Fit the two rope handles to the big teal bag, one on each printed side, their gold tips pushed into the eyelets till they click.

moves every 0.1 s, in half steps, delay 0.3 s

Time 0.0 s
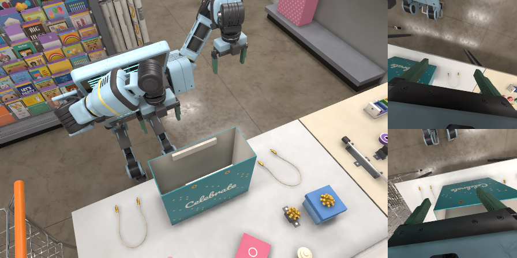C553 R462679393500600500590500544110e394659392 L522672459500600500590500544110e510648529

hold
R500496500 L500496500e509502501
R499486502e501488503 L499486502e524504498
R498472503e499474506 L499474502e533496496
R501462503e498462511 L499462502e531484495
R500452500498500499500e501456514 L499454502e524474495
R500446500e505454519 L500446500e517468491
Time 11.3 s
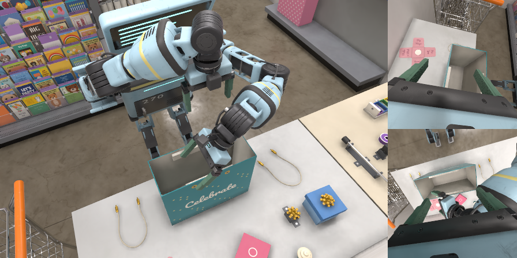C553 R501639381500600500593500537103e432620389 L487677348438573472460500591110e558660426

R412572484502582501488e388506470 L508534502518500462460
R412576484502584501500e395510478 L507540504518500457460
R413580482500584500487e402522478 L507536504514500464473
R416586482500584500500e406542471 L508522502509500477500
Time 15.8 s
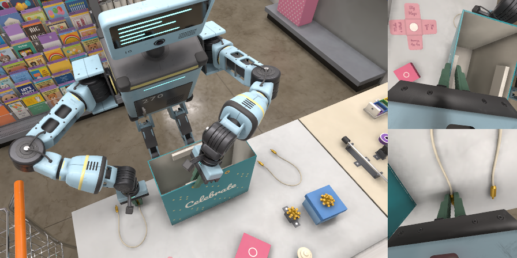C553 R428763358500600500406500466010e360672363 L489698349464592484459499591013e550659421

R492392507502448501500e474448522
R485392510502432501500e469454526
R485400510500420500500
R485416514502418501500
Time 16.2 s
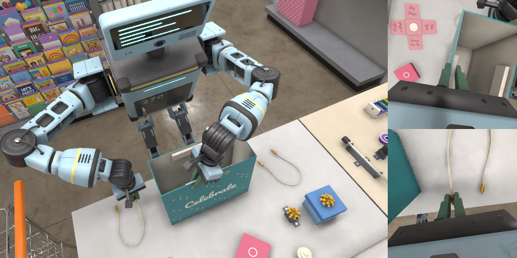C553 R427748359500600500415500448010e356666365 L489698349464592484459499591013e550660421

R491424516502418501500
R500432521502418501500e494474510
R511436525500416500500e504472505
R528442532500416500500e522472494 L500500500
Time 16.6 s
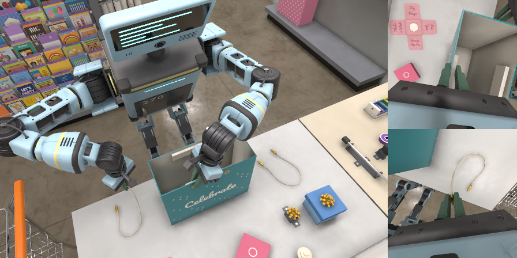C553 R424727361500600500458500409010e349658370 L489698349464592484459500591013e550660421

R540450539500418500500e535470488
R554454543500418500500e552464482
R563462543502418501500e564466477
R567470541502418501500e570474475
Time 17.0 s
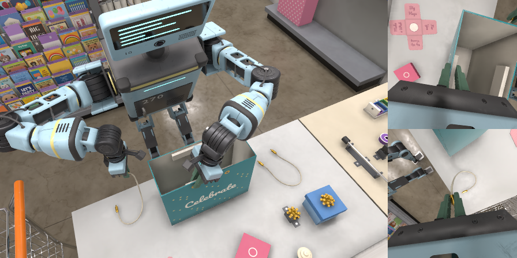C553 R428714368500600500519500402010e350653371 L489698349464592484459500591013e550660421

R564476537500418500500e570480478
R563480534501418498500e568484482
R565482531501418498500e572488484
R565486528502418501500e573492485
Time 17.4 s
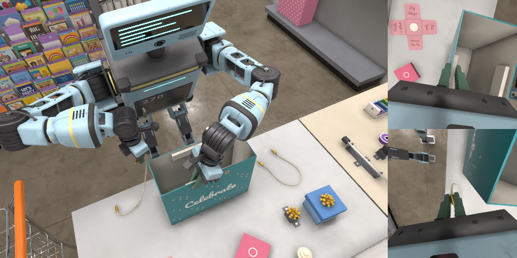C553 R441706377499600500573501432010e363645367 L489698349464592484459500591013e550659421

R564488525500418500500
R566488522501420498500
R566490517500426500500
R558494508500442500500e562502497
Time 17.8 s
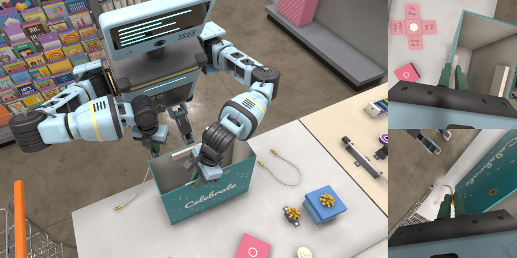C553 R455702384499600500599501488010e379642363 L489698349464592484459500591013e550659421

R545496498500462500500
R525498496501482498500
hold
hold
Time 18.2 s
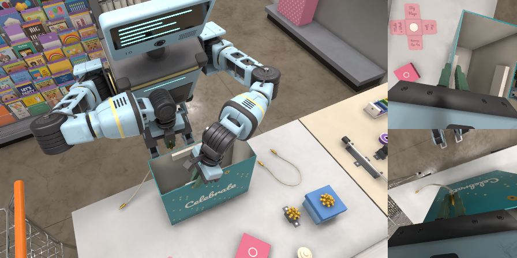C553 R468700387499600500593501536010e395643362 L489698349464592484459500591013e550659421

R497500501500500500500
hold
R500500500
hold
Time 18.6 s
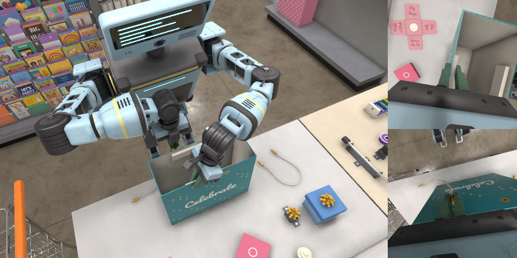C553 R470700387500600500591500541010e397644362 L489698349464592484459500591013e550659421

hold
R502504497
R507508492
R506506490
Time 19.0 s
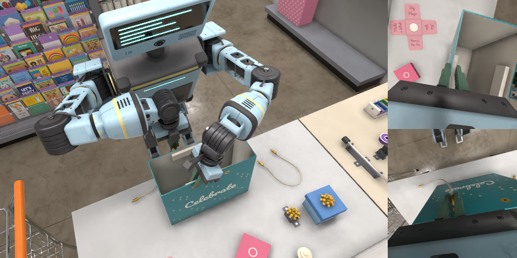C553 R470700387500600500591500541010e397644362 L489698349464592484459500591013e550659421

R506502490
R504500489
R504500489
R505500487
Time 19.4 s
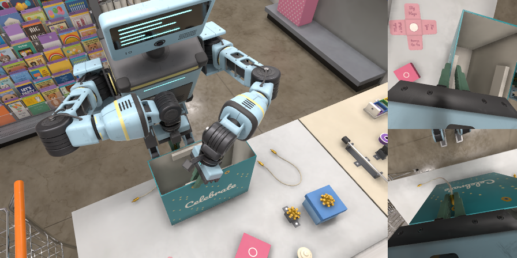C553 R472701385500600500591500541010e398645361 L489698349464592484459500591013e550659421

R506500485
R505500484497500501500
R505500484
R505500487
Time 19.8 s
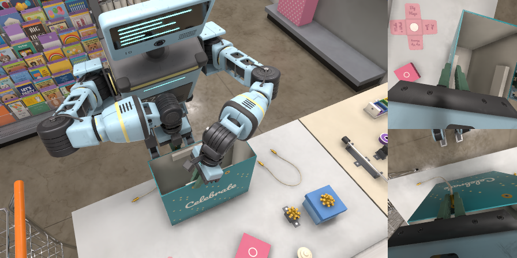C553 R472701383499600501591500541010e398645361 L489698348464592484458500591013e550659421

R504500489
hold
hold
hold
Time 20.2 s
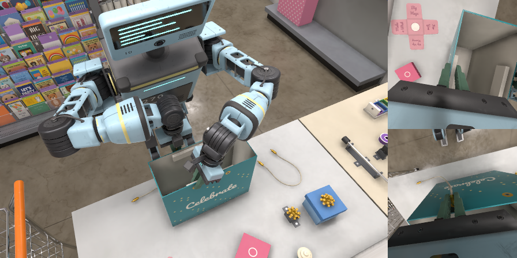C553 R473701382498600501591501541010e399646361 L490698348464592483458500591013e550659421

R503500490
R504500489
R505498487
R506498485
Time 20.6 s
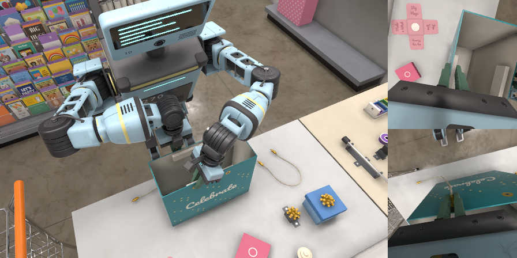C553 R473701381498600501591501541010e399646361 L490698348464592483458500591013e550659421

R506498485498500496500
hold
R505498487
hold
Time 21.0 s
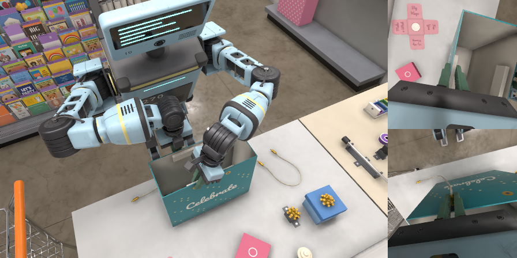C553 R473701381498600501591501542010e399646361 L490698348464592483458500591013e550659421

hold
hold
R501498494
R499498502
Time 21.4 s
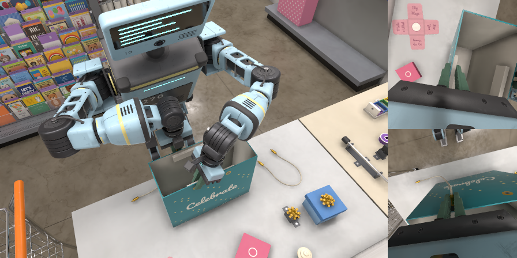C553 R473701380499600502591500542010e399646361 L490698347464592483457500590013e550659421

R498500508
R496500511
R497498510
hold
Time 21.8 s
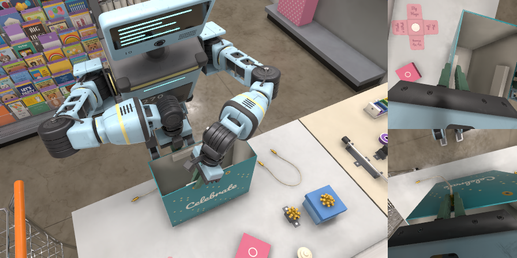C553 R473701381499600501591500542010e399646361 L489698348464592483458500591013e550659421

hold
hold
hold
hold
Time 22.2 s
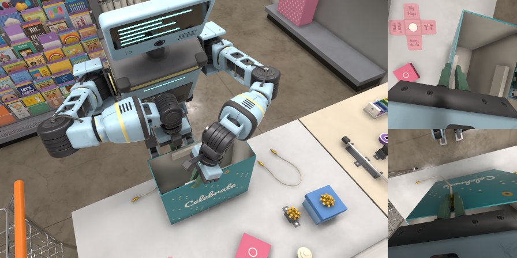C553 R473701382500600500591500541010e398646361 L489698349464592485459499591013e550659421

R499500502500500500518 L502500497498498499521
hold
hold
hold
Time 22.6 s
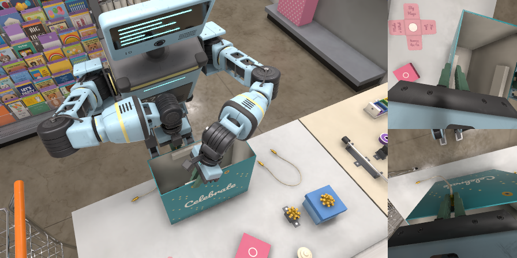C553 R473701382500600500591500541010e398646361 L489698349464592485459499591013e550659421

R497492505502502501500e497486505 L505500503
R487472515502508501500e490474510 L518500508
R469460521499516502500e472474509 L533498515
R446470517497528501500e451480509 L545498522
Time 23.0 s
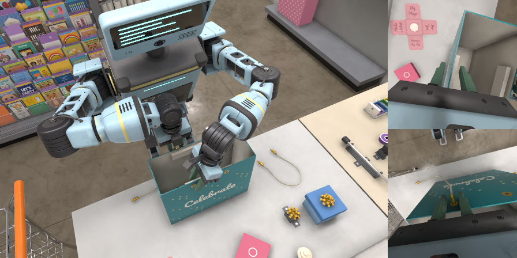C553 R472701383500600500591500541028e398646361 L489698349464592484459500591034e550659421

R428492505500540500500e427492506 L552500523
R411522490500550500500e405508505 L556502523
R404546479500556500500e399526507 L556500523
R403558476500556500500e395536511 L553500524
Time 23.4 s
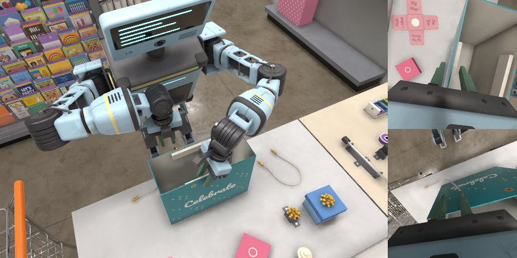C553 R464694386500600499597501526028e392640363 L497698352464592483458500591034e556660425

R407564477500552500500e399544515 L550500522
R416572474500550500500e408550519 L538500518
R426582469502548501500e422554520 L525502512
R443588458500550500500 L513500505
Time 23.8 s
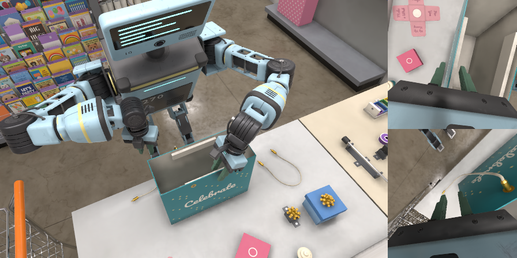C553 R443705381500600499599500484028e370645364 L509698358464592483458500591034e565661432

R458594453500550500500
R473598450500546500500
R483600453499540502500e493538496
R489596463497532501500
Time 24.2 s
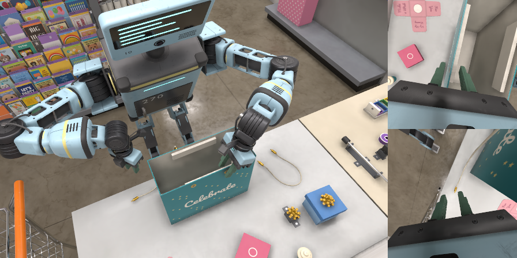C553 R428723373500600500586500449028e353657368 L513698360464592483459500591034e569661436

R493586475498522499500
R497564489500512500500
R499540497
R501518498
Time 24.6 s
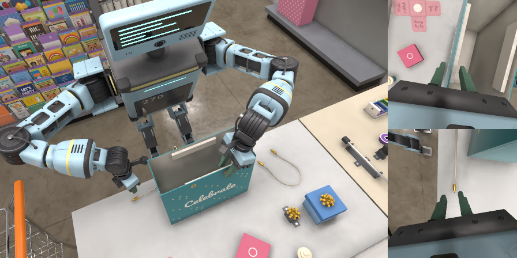C553 R425745365500600500568500427028e351667368 L514698360464592483458500591034e569661436

R501504498498500499500
hold
hold
R500520500
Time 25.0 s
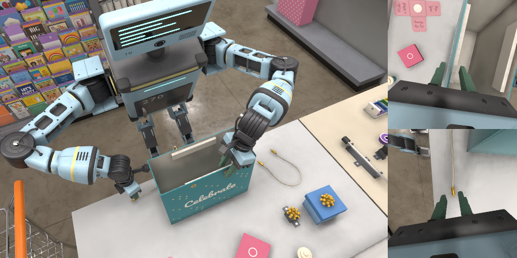C553 R424752363499600500566500425028e352671367 L514698360464592483458500591034e569661436

R501538498
R501544498
R500538500501502498500e509512496
R500530500
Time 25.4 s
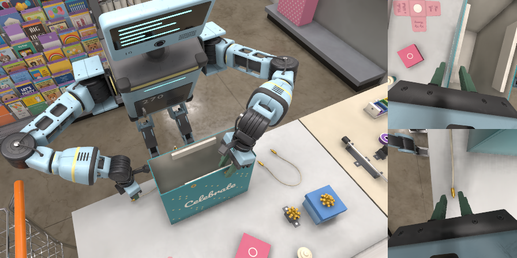C553 R424755364500600500566500425028e352672367 L514698360464592483458500591034e569661436

R500518500500500500500
R499510502
hold
hold
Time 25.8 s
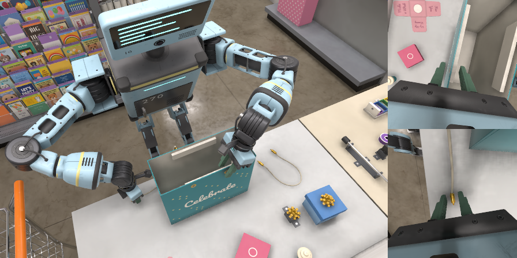C553 R425763363500600500565500424028e354675366 L513698360464592483459500591034e569661436

R500502500500500500472 L500500500500500500466
hold
hold
hold
hold
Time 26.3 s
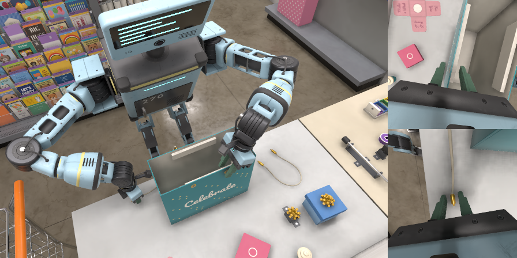C553 R425763363500600500565500424024e354675365 L513698360464592483459500591028e569661436

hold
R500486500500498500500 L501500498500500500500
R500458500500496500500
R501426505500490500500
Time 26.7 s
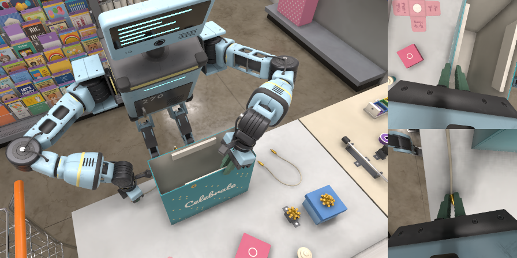C553 R425763364500600500565500424010e354676365 L514698360464592484459500591013e569661436

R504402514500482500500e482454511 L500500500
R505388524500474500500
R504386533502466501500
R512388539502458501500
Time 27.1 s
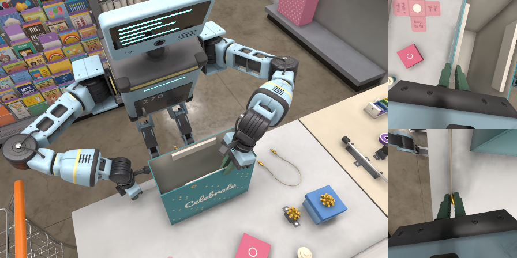C553 R425754364500600500568500427010e352672367 L514698360464592484459500591013e568661436

R522394545499454502500e514448499
R539400545499456502500e536438490
R555406541502458501500
R571414537502462501500
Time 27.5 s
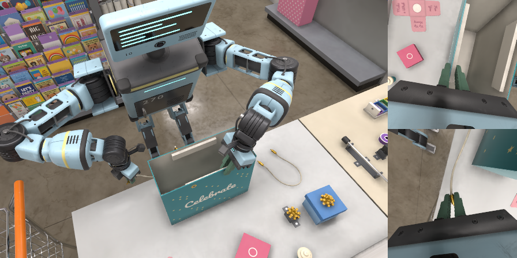C553 R426730371501600500584500446010e350662369 L514698360464592484459500591013e569662436

R585422533500466500500
R595434532500468500500e600446484
R599448532500468500500e610454490
R606462536501466498500e614464494
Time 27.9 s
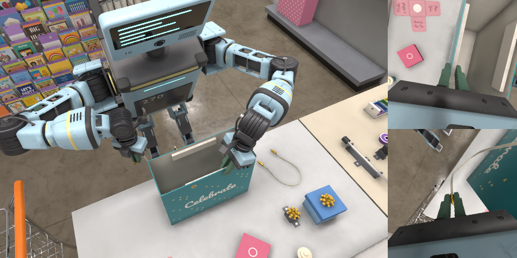C553 R437709380500600500597500475010e362649366 L514698360464592484459500591013e568661436

R609476540501466498500e618478499
R610492541500464500500e623490504
R610506541500464500500e623498511
R608514537501466498500
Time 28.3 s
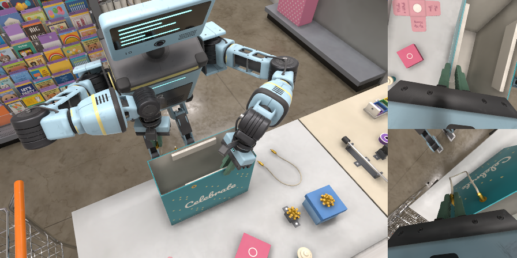C553 R459697388500600500600500500010e386639364 L514698360464592484459500591013e568661436

R604518532501468498500
R587522520499474497500
R566522506499482497500
R537514496500490500500
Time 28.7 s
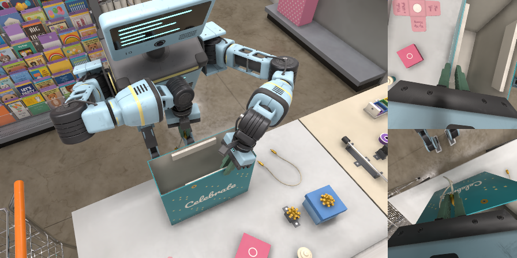C553 R483697397499600500596501527010e412638366 L514698360464592484459500591013e568661436

R515506495
hold
hold
hold
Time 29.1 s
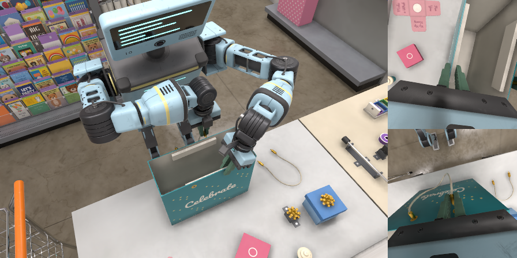C553 R498701400499600500591500541010e427643370 L514698360464592484459500591013e568661436

hold
hold
hold
hold
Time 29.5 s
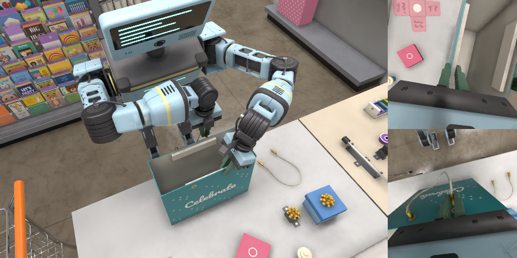C553 R498701399500600500591500541010e427643370 L514698360464592484459500591013e568661436

R500500496499500497500
R501502491
R503502488
R504500489
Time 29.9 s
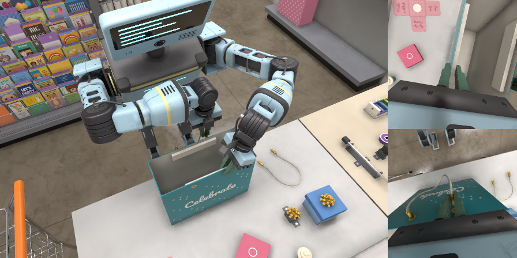C553 R498701399500600500591500541010e427643370 L514698360464592484459500591013e568661436

R504500489
R504500489
R505500487e501494503
R508500486e502494504
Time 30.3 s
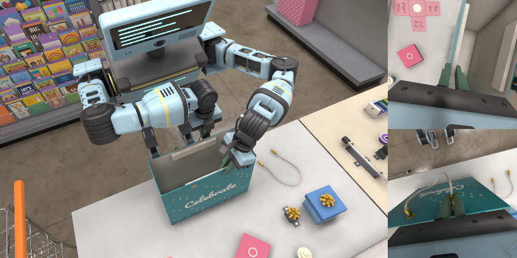C553 R499701397501600500591499541010e426643369 L514698360464592484459500591013e568661436

R508500486e502500501
R506500485
R505500487
hold
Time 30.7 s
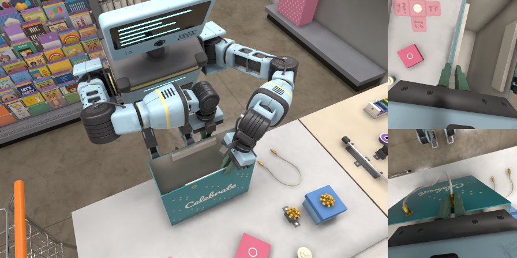C553 R500701395500600500591500541010e427643369 L514698359464592484459500591013e568661436

hold
hold
R503500490
R504500489
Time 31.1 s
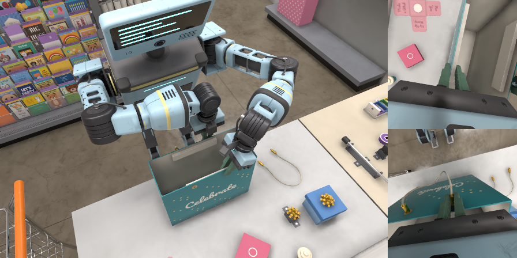C553 R501701394500600501591500541010e427643369 L514698359464592484459500591013e568661436

R499500497
R495500509
R494500510
hold
hold
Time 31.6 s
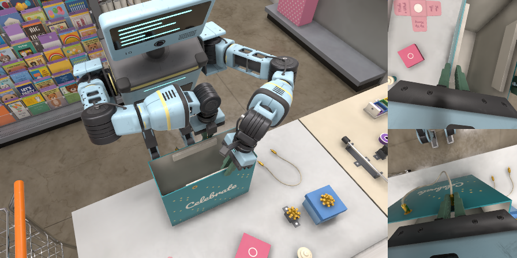C553 R501701393500600501591499541010e427644369 L514698359464592484459500591013e568661436

hold
hold
hold
hold
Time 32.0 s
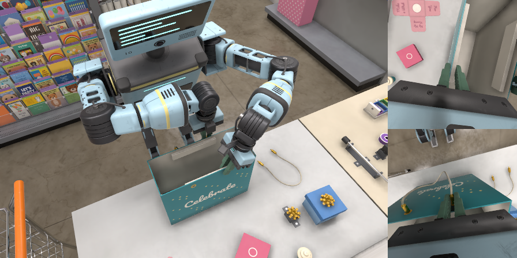C553 R500701394501600499591499541010e426643369 L513698360464592484459500591013e569661436

R500500504502500501518
hold
R499500502
hold
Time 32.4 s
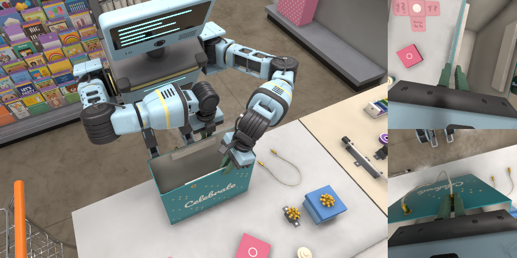C553 R500701394501600499591499541010e426643369 L513698360464592484459500591013e569661436

R495490504
R488466514
R474450517
R457450507
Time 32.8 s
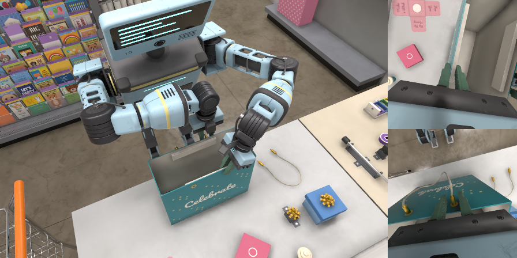C553 R500701395501600500591500540028e427643369 L514698360464592484459500591013e568661436

R436462486
R417480464e414492478
R403490451e398500476 L499500502500498500500
R397486450e391504481 L498500511500494500500
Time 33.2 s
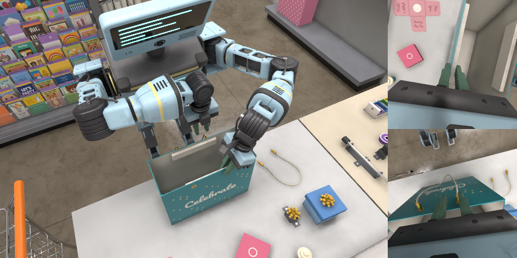C553 R494692397501600500591499540028e422639369 L514698360464592484459500591013e568661436

R396478452e390506490 L498500520500488500500
R401474455e395508497 L499500530500482500500
R413478459e408510503 L498500536500476500500
R433490468 L497500537500476500500
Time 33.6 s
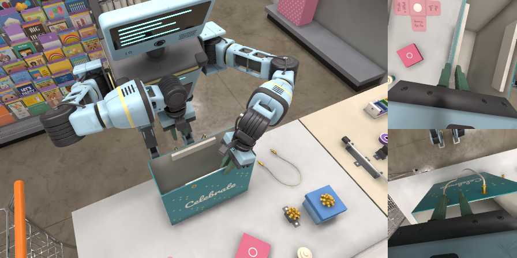C553 R474688387501600500591499540028e400638364 L513698361464592483457500590013e569661437

R456500479 L497500533500480500500
R481502489 L498500524500484500500
L498500515500490500500
hold
